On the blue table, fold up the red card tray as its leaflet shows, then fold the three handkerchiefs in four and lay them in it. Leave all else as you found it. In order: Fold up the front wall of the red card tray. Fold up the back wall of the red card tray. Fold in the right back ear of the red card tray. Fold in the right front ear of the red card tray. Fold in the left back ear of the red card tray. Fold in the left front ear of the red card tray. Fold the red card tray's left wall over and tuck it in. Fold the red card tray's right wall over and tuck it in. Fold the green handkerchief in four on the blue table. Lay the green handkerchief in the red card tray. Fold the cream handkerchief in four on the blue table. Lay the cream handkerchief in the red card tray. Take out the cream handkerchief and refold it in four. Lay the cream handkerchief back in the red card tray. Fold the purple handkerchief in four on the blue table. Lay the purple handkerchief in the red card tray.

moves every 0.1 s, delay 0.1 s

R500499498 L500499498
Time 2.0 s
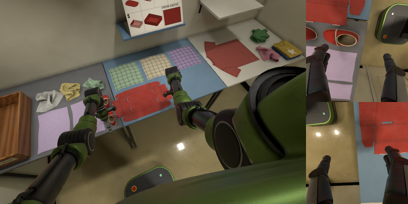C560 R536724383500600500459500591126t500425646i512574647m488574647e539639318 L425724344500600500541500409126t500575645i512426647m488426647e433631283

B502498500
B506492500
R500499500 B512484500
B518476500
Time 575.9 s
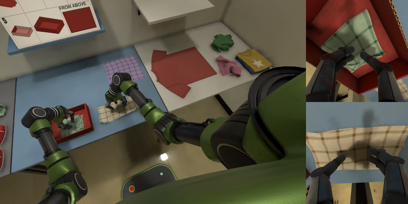C560 R445701361501600499591500542055t500463646i512535647m488536647e516643302 L378700332500600500534500594014t500516646i512485646m488486647e425649247

hold
L502499500
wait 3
L502499499
L503500500
R501500499 L505502500
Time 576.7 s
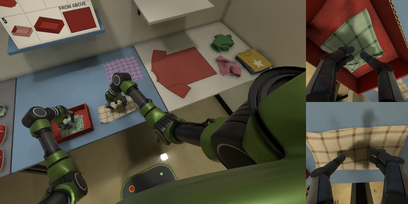C560 R445701361501600499591500542055t500463646i512535647m488536647e516643302 L379700332500600500534500594014t500516646i512485646m488486647e426649247

R501501499500501500500 L506504501
R501502500 L508505501
R501502500 L509504502
R501502500500501500500 L510503503
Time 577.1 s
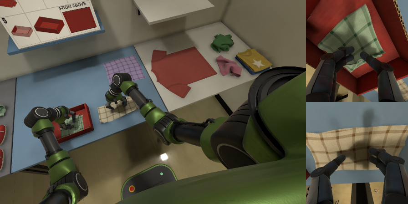C560 R445701361501600499591500541055t500463646i512535647m488536647e516643302 L380701332500600499535500594014t500516646i512485646m488486647e426650247

R501502499 L511501503
R501502499500502500500 L511500503
R501502499 L512500503
L512500503
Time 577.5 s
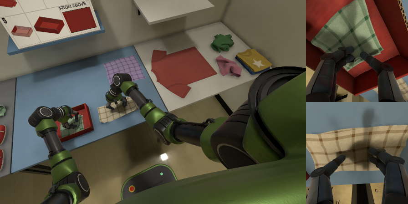C560 R445702361501600499592499539055t500463646i512535647m488536647e516643302 L384702334500600499534500594014t500516646i512485646m488486647e428650246

R501502499501501501500 L512499503
L511499503
R501502499500501500500 L511499504
R501501500500501500500 L511499503
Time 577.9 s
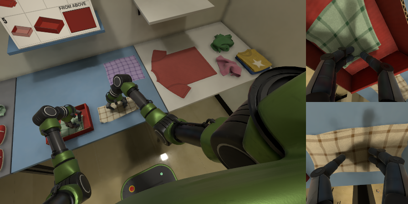C560 R445703361500600500592500538055t500463646i512535647m488536647e517644301 L388703335500600499534500594014t500516646i512485646m488486647e429650246

R501501500 L509499503
R501501500500501500500 L507499502
L506499501
hold
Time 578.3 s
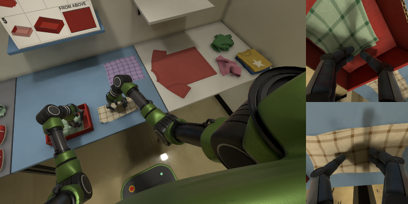C560 R445704361501600499593500537055t500463646i512535647m488536647e517644302 L391703336500600499534500594014t500516646i512485646m488486647e430650246

L502499500
hold
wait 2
L501495499
L500491499
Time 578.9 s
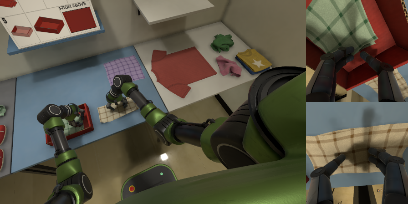C560 R445704361501600499593500537055t500463646i512535647m488536647e517643302 L391703336500600499534500594014t500516646i512485646m488485647e430650246

L499484498500501500500
L498479497
L495474495500503500500
L493471492500505500500
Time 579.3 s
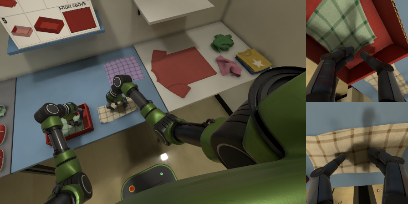C560 R445704361501600499593500537055t500463646i512535647m488536647e517643302 L391698336500600500535500594014t500516646i512485646m488485647e430650246

L490470490500506500500
L488471488500506500500
L485478485500508500500
L481484482500509500500
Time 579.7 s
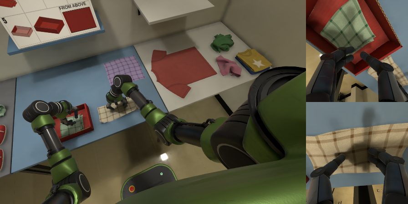C560 R445704361501600499593500537055t500463646i512535647m488536647e517643302 L388688333500600500541500591014t500516646i512485646m488485647e428650247

L478490480500510500500
L476492478500510500500
L476493478499511500500
L476494478499511500500
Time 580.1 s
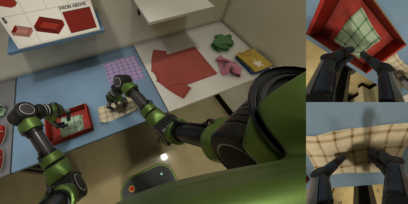C560 R445704361501600499593500537055t500463646i512535647m488536647e517643302 L379684326500600500552500585014t500516646i512485646m488485647e424649246

L478495480500510500500
L481495481500509500500
L485495485500507500500
L490496489
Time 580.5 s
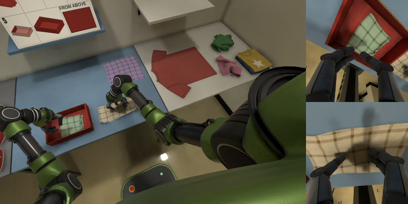C560 R445704361501600499593500537055t500463646i512535647m488536647e517643302 L371682319500600500562500578014t500516646i512485646m488485647e420648246

L495498494499502500500
hold
hold
hold
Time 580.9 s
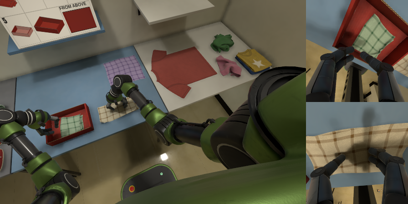C560 R445704361501600499593500537055t500463646i512535647m488536647e517643302 L369682317500600499565500576014t500516646i512485646m488485647e419648246

R501500499
R501503499
R501506499
R501507499
R501506499
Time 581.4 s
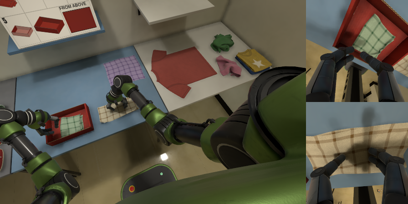C560 R445705361501600499593500537055t500463646i512536647m488536647e517643302 L369682317500600499565500576014t500516646i512485646m488485647e419648247

hold
R501505499
hold
hold
R502504499t500508500i500492500m500492500
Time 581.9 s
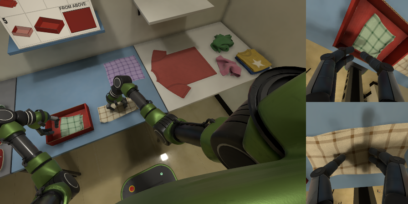C560 R444705361501600500593499537056t500464645i512536646m488536646e516643302 L369682317500600499565500576014t500516646i512485646m488485647e419648247

Rt500512500i500488500m500488500
R502503499t500512500i500488500m500488500
Rt500504500i500496500m500496500
Rt500507498i500495499m500495499
